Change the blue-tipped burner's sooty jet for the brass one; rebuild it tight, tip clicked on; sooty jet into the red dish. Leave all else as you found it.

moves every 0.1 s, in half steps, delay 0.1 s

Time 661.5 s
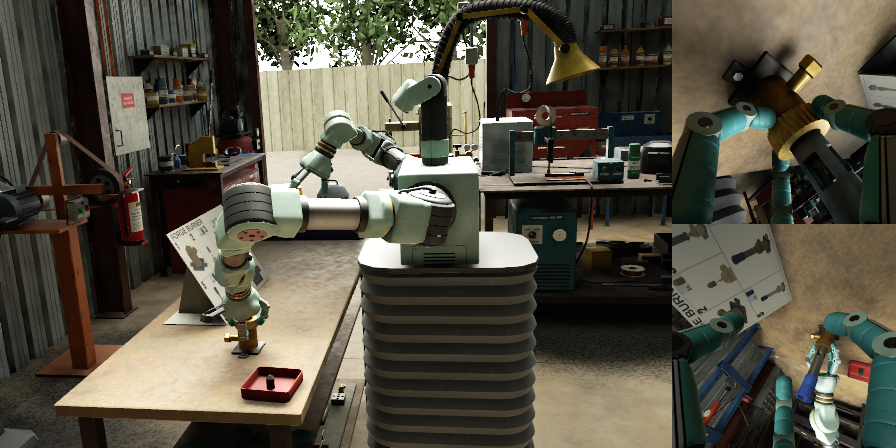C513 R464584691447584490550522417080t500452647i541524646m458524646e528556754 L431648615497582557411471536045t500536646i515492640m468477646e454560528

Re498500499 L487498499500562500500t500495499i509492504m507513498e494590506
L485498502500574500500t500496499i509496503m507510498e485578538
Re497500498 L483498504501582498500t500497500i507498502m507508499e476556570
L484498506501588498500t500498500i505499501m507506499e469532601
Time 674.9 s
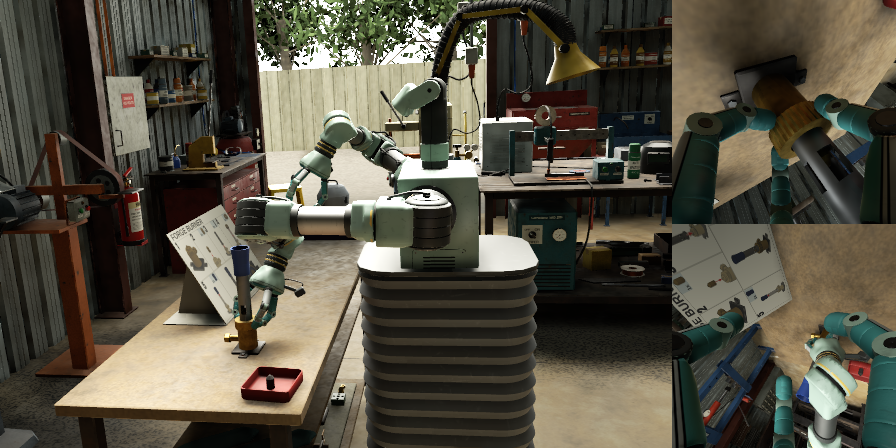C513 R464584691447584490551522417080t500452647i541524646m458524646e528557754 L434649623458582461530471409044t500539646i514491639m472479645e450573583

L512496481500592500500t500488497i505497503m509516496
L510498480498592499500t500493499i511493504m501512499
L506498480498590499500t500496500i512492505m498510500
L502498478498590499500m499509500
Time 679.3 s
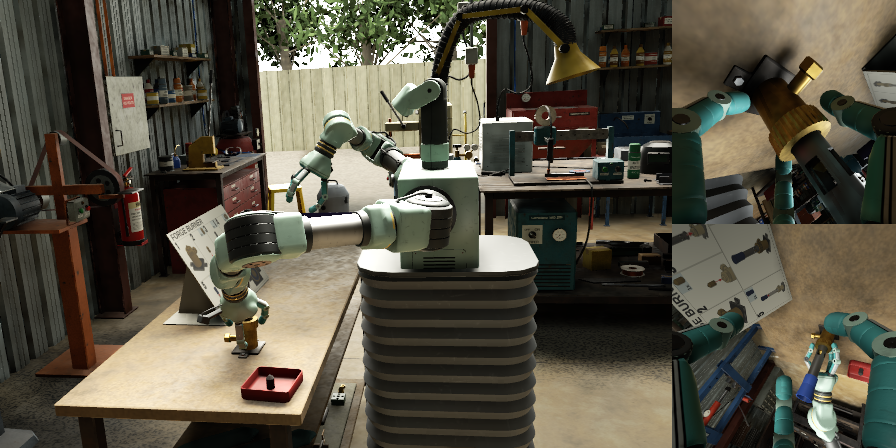C513 R463584691447584490551522417080t500452647i541524646m458524646e528557754 L431649615496582557411471536073t500544647i537479646m460477647e456569523

L516500501500444500500m501501500
L515498502500440500500
L513496506500438500500
L512496508502430501500
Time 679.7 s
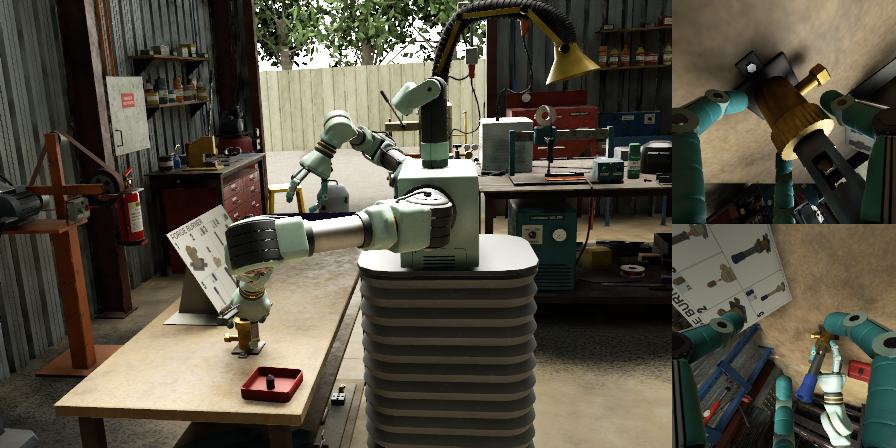C513 R464584691447584490551522417080t500452647i541524646m458524646e528557754 L433649615478583552404472504073t500544647i538478646m461478647e456572521

L514496511502414501500e477534554
L515496514502406501500e467518586
Re496502500 L514494519502416501500e460458619
L509496515501430503500e464422634
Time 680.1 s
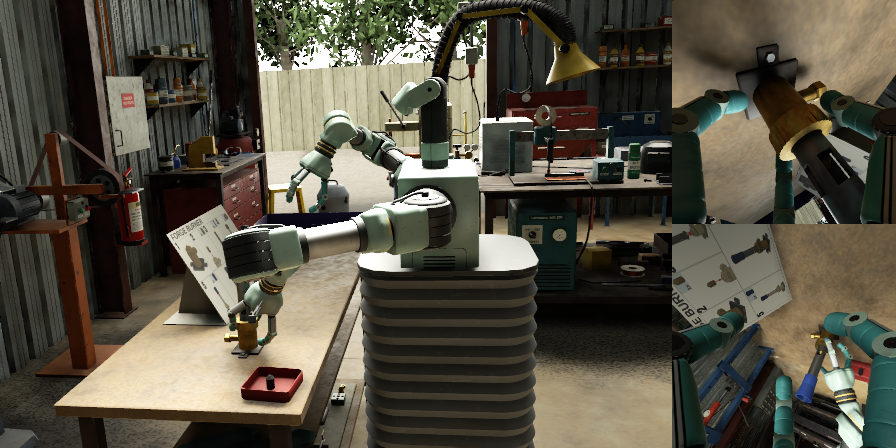C513 R464584691447584490550522417080t500452647i541524646m458524646e528557754 L435649617455582535414472456073t500544647i538478646m461478647e453578528

L505496510499440502500e475426621
L505496510499432502500e483472612
L506496513500414500500e488506618
L504498519500398500500e494516632
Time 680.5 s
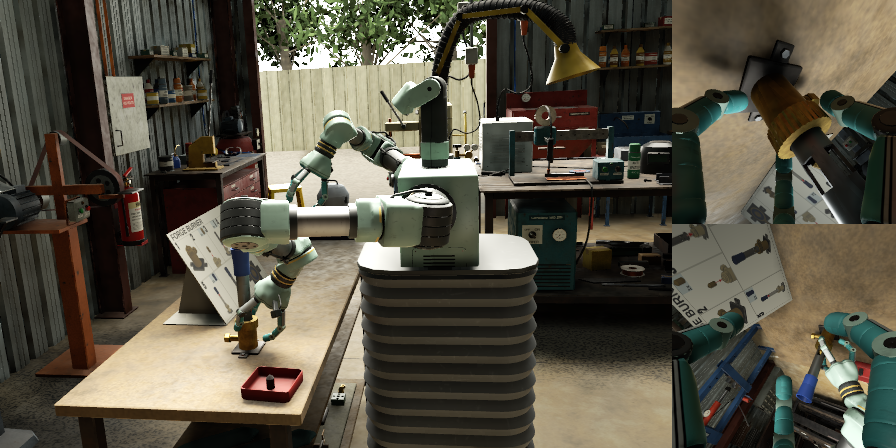C513 R464584691447584490551522417080t500452647i541524646m458524646e528557754 L435649619444582514439472426073t500544647i538478646m461478647e448568550

L502500523500392500500
L499498523498390499500
L496496521498390499500
L491496518500388500500
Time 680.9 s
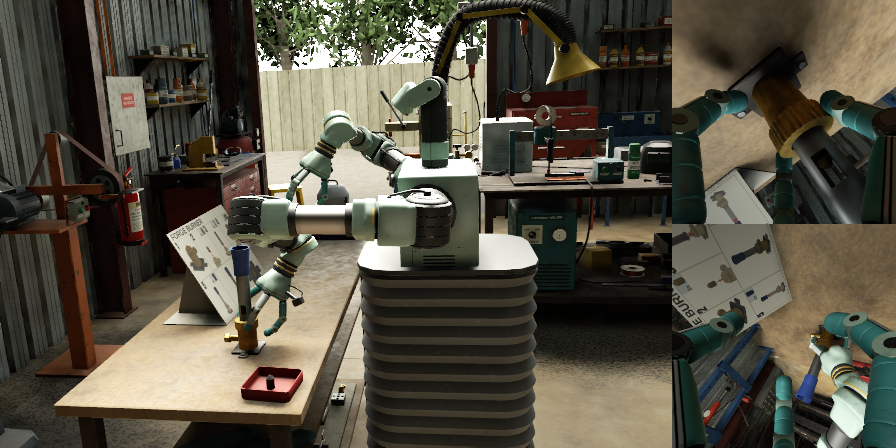C513 R464584691447584490550522417080t500452647i541524646m458524646e528557754 L435649622448582476498471404073t500545647i538478646m461478647e448571572

L486498515500390500500
L489498510500410500500
L493498503500448500500
hold
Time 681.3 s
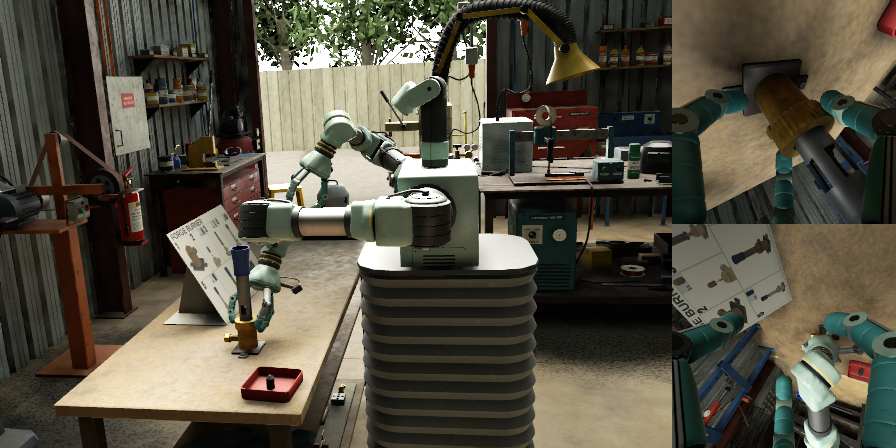C513 R463584691447584490551522417080t500452647i541524646m458524646e528557754 L433649624472582450555471422073t500545647i538478646m461478647e451576587

hold
hold
hold
hold
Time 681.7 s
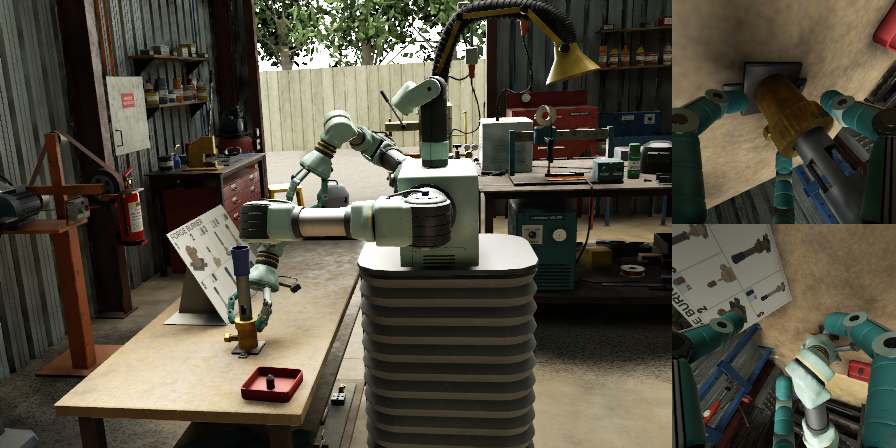C513 R464584691447584490551522417080t500452647i541524646m458524646e528557754 L433649624474582449558471424073t500545647i538478646m461478647e451576588

Lt500496500i497502500m504502500
L501498498500502500500t500495500i496502500m504503500
L502496497500504500500t500495500i496502500m504503500
L504496498500508500500t500501500i496502500m504503500
L505496496500516500500t500492498i492505498m509505498
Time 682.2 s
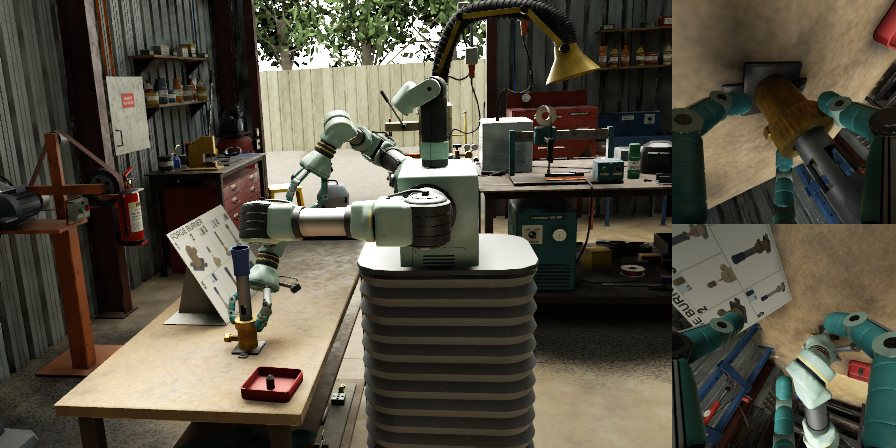C513 R464584691447584490550522417080t500452647i541524646m458524646e528557754 L433649624473582449557471423066t500542647i535480646m465480647e451576588

L506498494500528500500t500477493i474515490m527516489
L511498490500550500500t500463485i461523477m541524476
L514498490502570501500t500462483i466520477m542526473
L516498486500584500500t500468488i485509492m533525481
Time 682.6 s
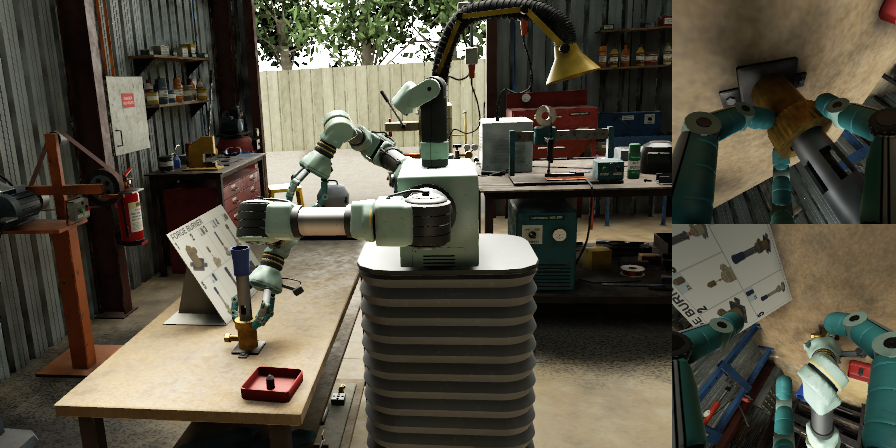C513 R463584691447584490551522417080t500452647i541524646m458524646e528557754 L434649623463582456539471413045t500539646i514491639m472479645e450575585

L512496484500588500500t500475492i495506498m518524489
L511496483500588500500t500482495i502501502m507522495
L507496481501588498500t500489498i508496504m498519499
L506496480500588500500t500492499i513493505m495515500
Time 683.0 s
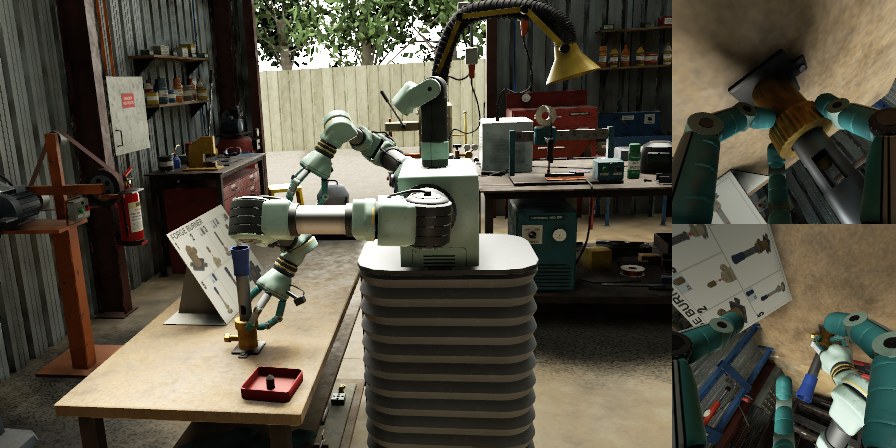C513 R464584691447584490551522417080t500452647i541524646m458524646e528557754 L436649621445582482489471405044t500540646i515491641m475477645e448571574

L501496479500588500500t500495499m496511499
L497496479500588500500t500497499i509494502m497508499e504486389
L492496479500586500500t500497500i506496501e510482383
L490496479500588500500t500493499i500500499m503510498e518484379
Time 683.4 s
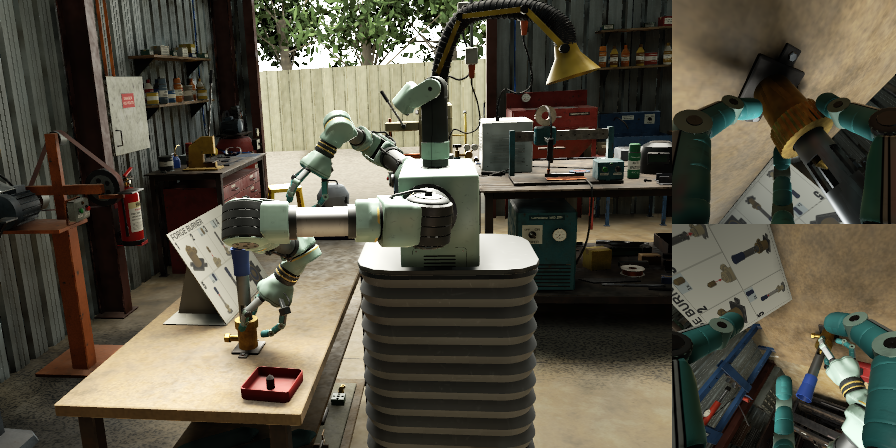C513 R464584691447584490551522417080t500452647i541524646m458524646e528557754 L436649619444582512441471424057t500540646i527484645m468479646e447569556

L489496481500588500500t500487497i490506496m513515495e524488380
L489496481500588500500t500478493i479513490m524520488e529496383
L487498482501586498500t500476492i479512490m527522486e531504399
L486498484501582498500t500480494i490505496m522521490e528504418
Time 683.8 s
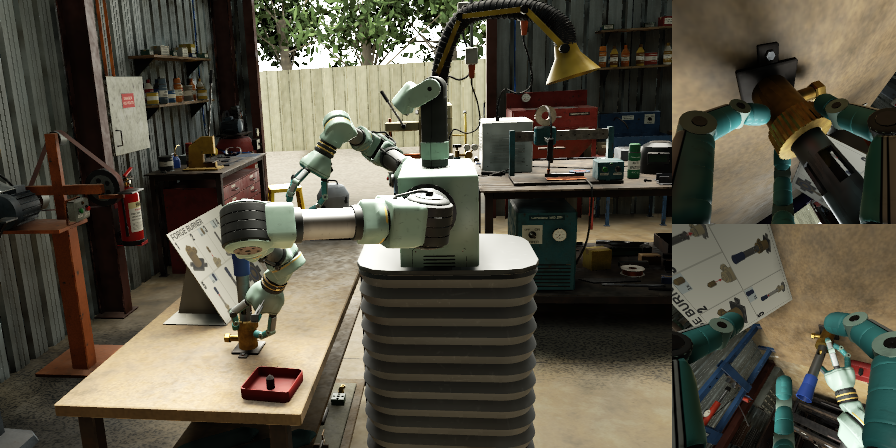C513 R464584691447584490550522417080t500452647i541524646m458524646e528557754 L435649617458582539411471466046t500538646i516491640m469479646e451566535

L487498487501578498500t500486497i503498503m514518494e521492449
L488498490503566499500t500491498i509495504m509515496e510468485
L489498491503552499500t500494499i511493504m505512497e500454514
L490498494502542501500t500496499i511494503m504509498e497460519
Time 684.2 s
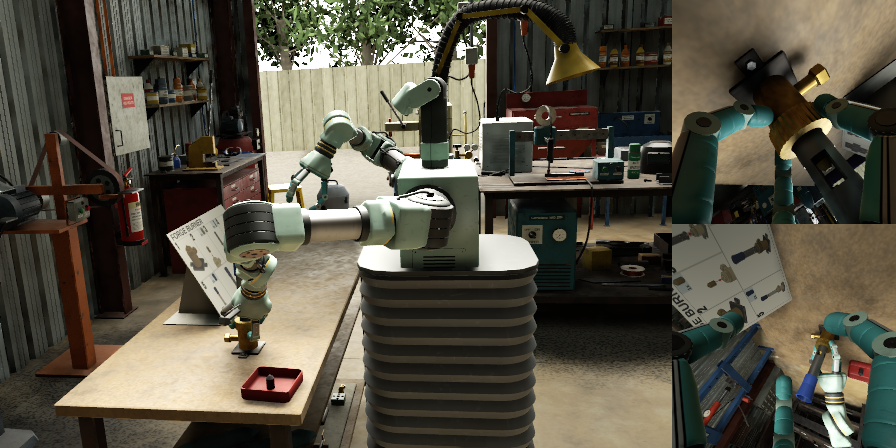C513 R464584691447584490550522417080t500452647i541524646m458524646e528557754 L433649615481582554404472509050t500539646i519489642m466480647e455565525

L489496495500538500500t500498500i508496502m504506498e495480518
L489496498500538500500t500494499i500501500m513510496e498512499
L489496498500542500500t500488498i489507496m524515492e500548486
L490496496500548500500t500480493i478513489m535521484e499574483
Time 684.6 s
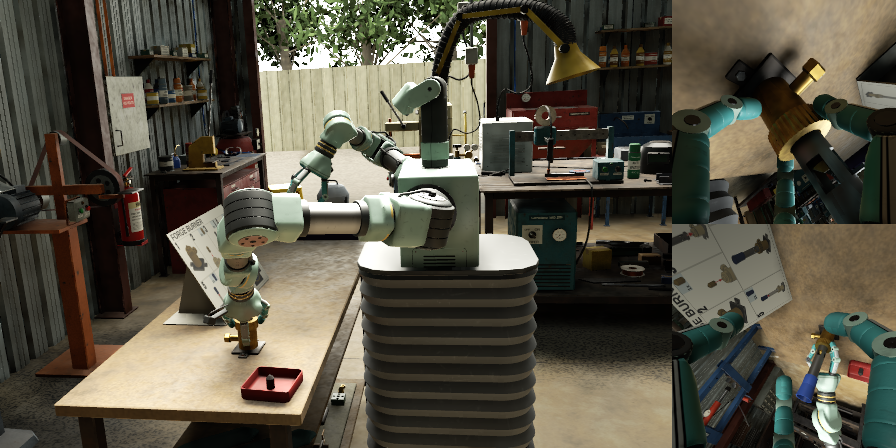C513 R464584691447584490550522417080t500452647i541524646m458524646e528557754 L431649615493582556410471532057t500537646i526485644m462480647e455560527

L492496495501552498500t500481494i481511491m535521484e500580486
Re497500498 L489498495501560498500t500488496i495502498m527517490e494580506
L486498496501570498500t500493498i504498502m521512493e488576530
L486498500501580498500t500498500i511495505m515507496
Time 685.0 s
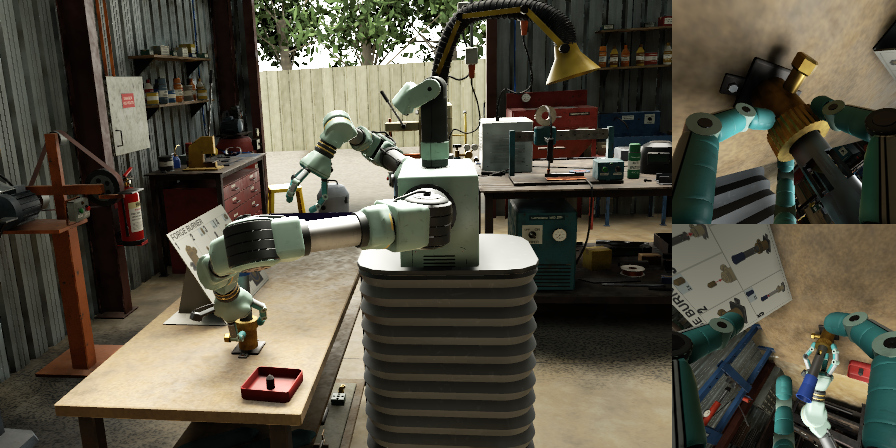C513 R464584691447584490550522417080t500452647i541524646m458524646e528557754 L430649616512582555425471559048t500535645i514490640m461481647e454572525

L485496502501586498500t500502501i513493505m514504497
L490496508502574497500t500503501i512494504m510504498
Lm508506498
L502496504501518498500t500498500i501500500m510509497
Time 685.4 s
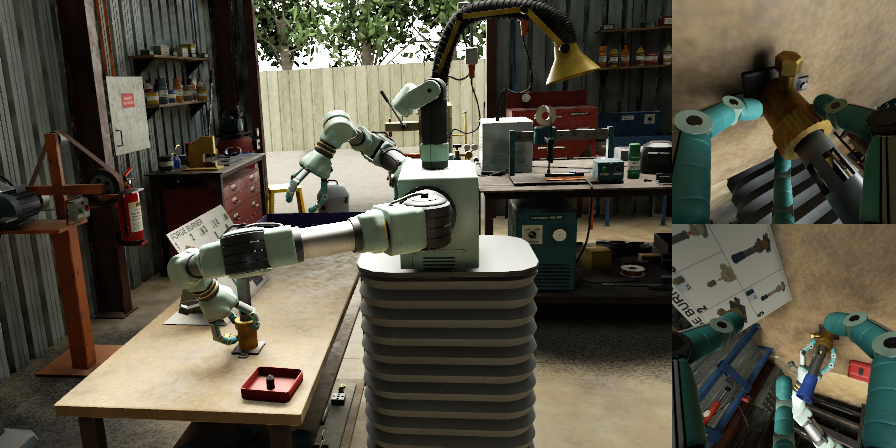C513 R463584691447584490551522417080t500452647i541524646m458524646e528557754 L428649616536582544459471587058t500538646i527484645m465478647e450579537

Lt500492498i492505497m517513495
Lt500485496i483510493m525517490
Lt500484495i484509493m525517489
L500496500498506499500t500489497i495503498m518514493
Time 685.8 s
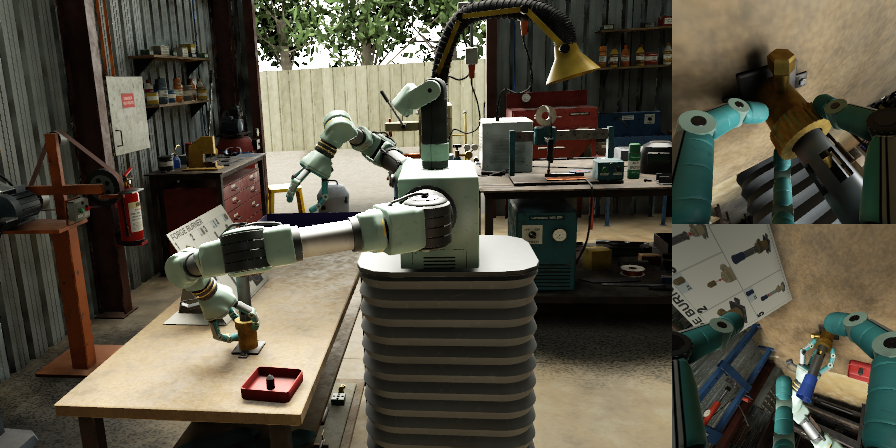C513 R464584691447584490550522417080t500452647i541524646m458524646e528557754 L428649616538582543463471588048t500537646i518490641m468478646e450579540

L498496499498516499500t500494499i507496503m512512496
L497496501500520500500t500497500i512493505m508511497
L500496500500514500500t500499500i512493504m506508498
Lt500501500i510494503m506506498
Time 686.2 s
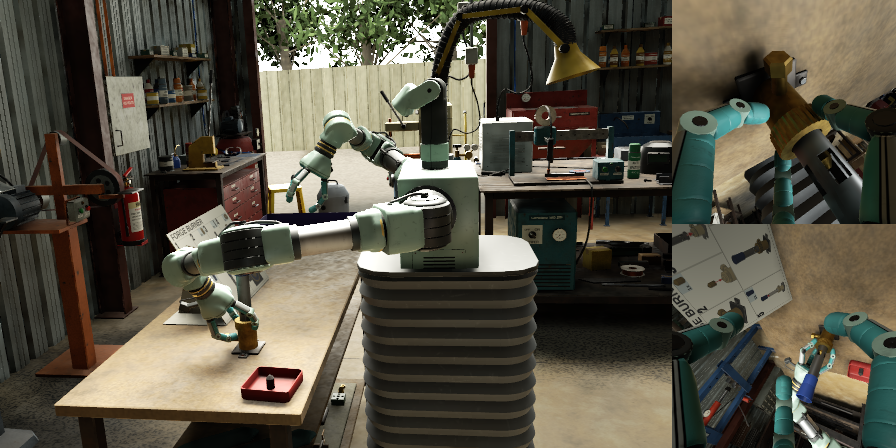C513 R463584691447584490550522417080t500452647i541524646m458524646e528557754 L427649617542582540470471591053t500537646i522487644m464478647e449579543

Lt500502500m506505498
Lt500498500i499500500m512509497
Lt500490498i489506496m520513493
L501496498t500495499i494503498m510507497
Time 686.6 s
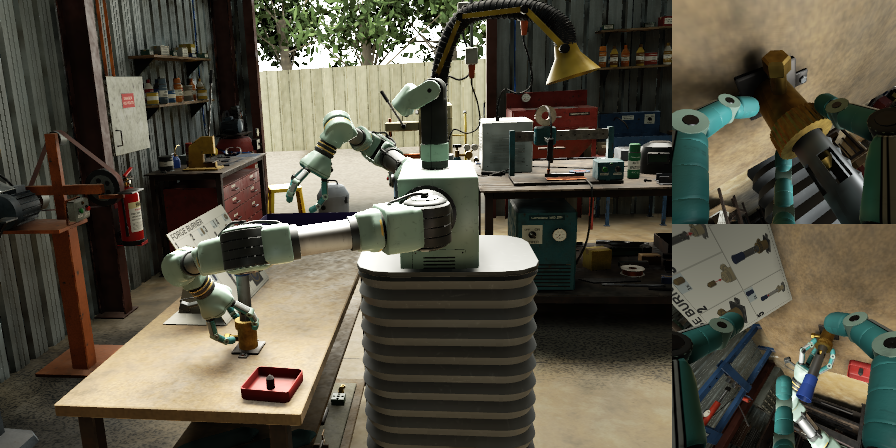C513 R464584691447584490551522417080t500452647i541524646m458524646e528557754 L428649617542582539471471591059t500539646i528484645m465479647e449579544

L499496497t500501500i503499501m499500500
L497496493t500503500i508495502m497499500
L496494491500496500500t500504500i509495502m497499500
L495492485500492500500t500504500i507496501m497499500
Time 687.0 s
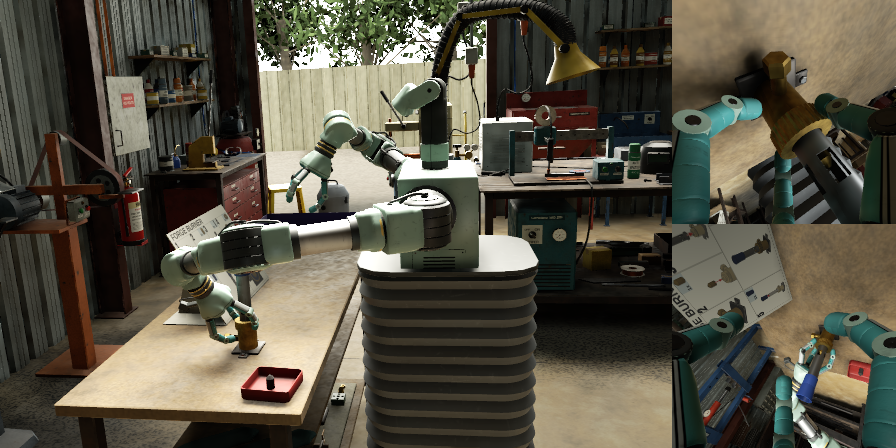C513 R464584691447584490550522417080t500452647i541524646m458524646e528557754 L427649616542582539471471591061t500540646i528484645m463477647e449579544

L492486476500488500500t500508500i511494501m493497500
L484478461500482500500t500516501i517490501m487493500
L479468444500472500500t500519501i520488501m484491500
L477456424499464502500t500514500i516491500m489494499
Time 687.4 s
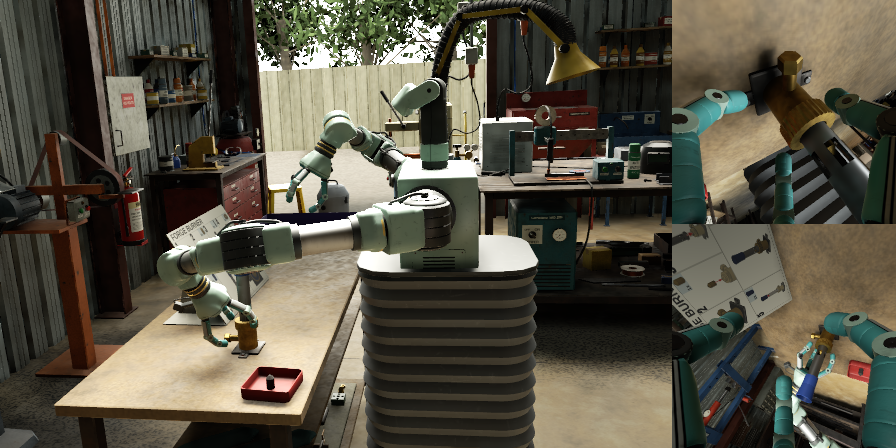C513 R464584691447584490551522417080t500452647i541524646m458524646e528557754 L424646612539582543463471589087t500552647i542476647m454473647e450578540

L480442404499456502500
L490430396500452500500
L504422393500450500500t500501500m499500500
L517420399500452500500
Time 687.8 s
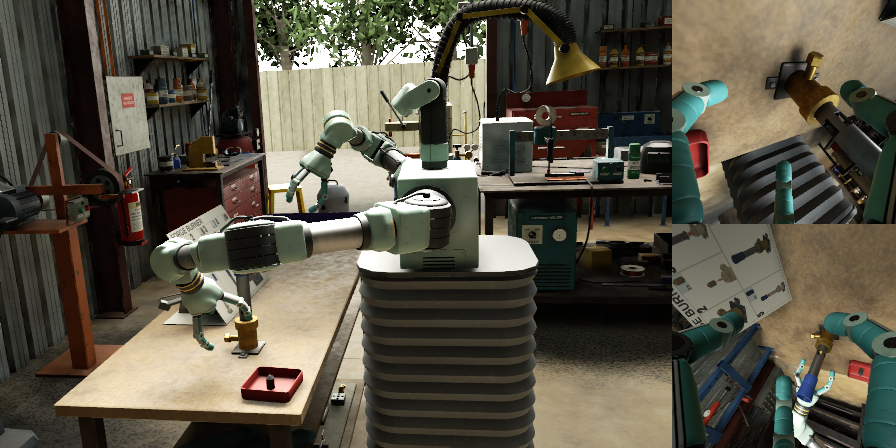C513 R463584691447584490551522417080t500452647i541524646m458524646e528557754 L421636596525582551441471575109t500562647i554469646m446468646e456572522

L523424408500454500500
L524436425501462498500
L520452446501474498500
L513470468501486498500
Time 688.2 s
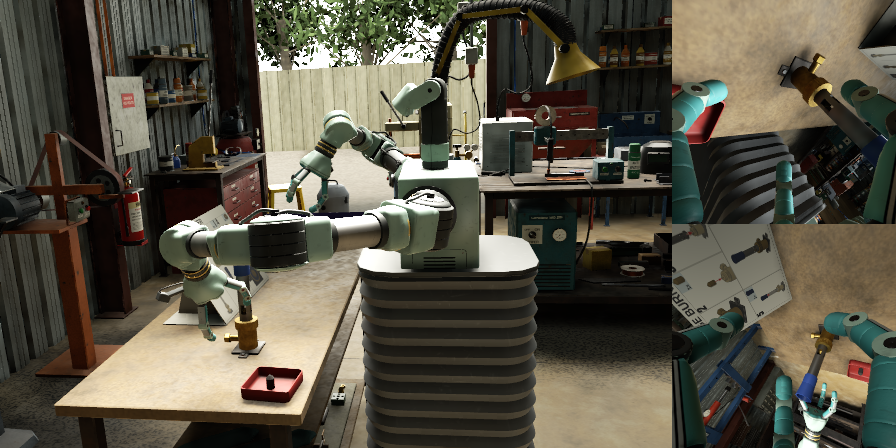C513 R464584691447584490550522417080t500452647i541524646m458524646e528557754 L424624580510582556423471557110t500563647i554469646m445468646e469566502

hold
hold
hold
hold
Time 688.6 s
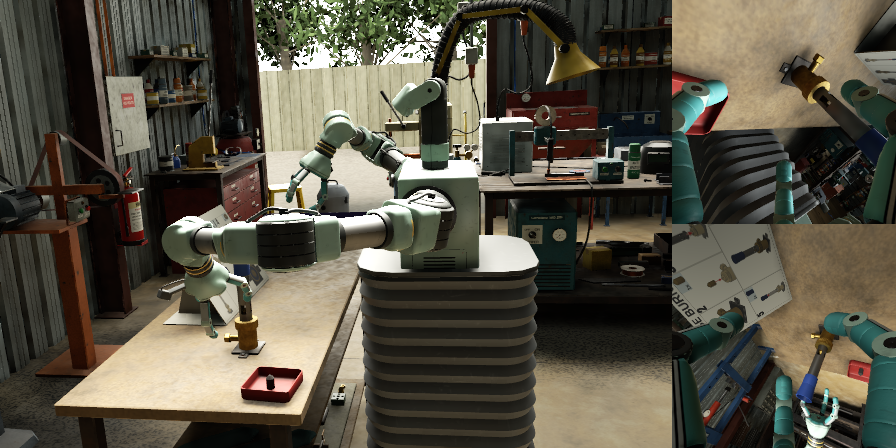C513 R463584691447584490551522417080t500452647i541524646m458524646e528557754 L425621578509582557421471553110t500563647i554469646m445468646e473565498

hold
hold
hold
L504496500500498500500
hold
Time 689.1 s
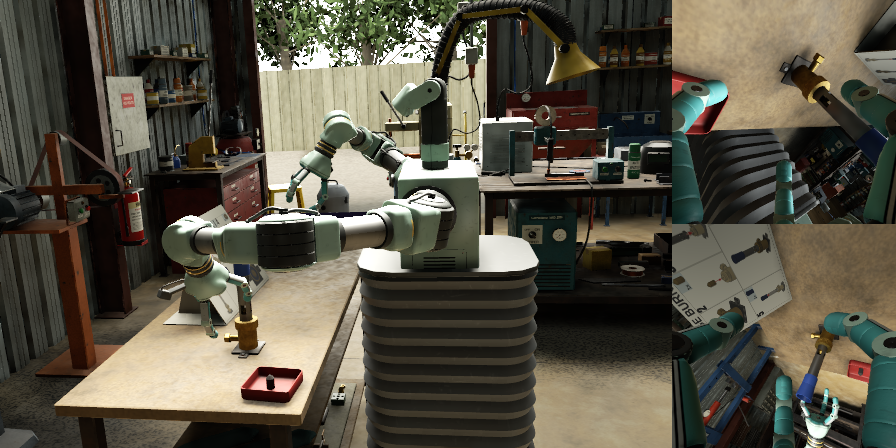C513 R464584691447584490551522417080t500452647i541524646m458524646e528557754 L425621578509582557421471554110t500563647i554469646m445468646e473565498

hold
L503498499
hold
hold
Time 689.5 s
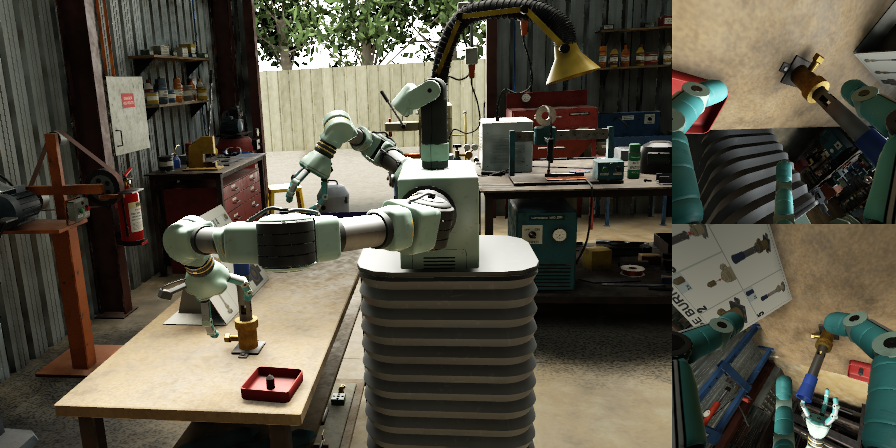C513 R464584691447584490550522417080t500452647i541524646m458524646e528557754 L425621578508582557420471553110t500563647i554469646m445468646e473565498

hold
hold
hold
hold
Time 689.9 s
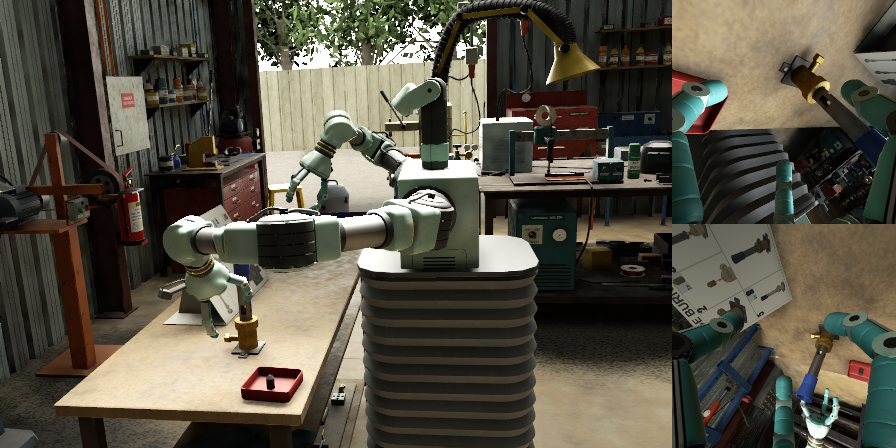C513 R463584691447584490550522417080t500452647i541524646m458524646e528557754 L425621578508582557420471553110t500563647i554469646m445468646e473565498

done
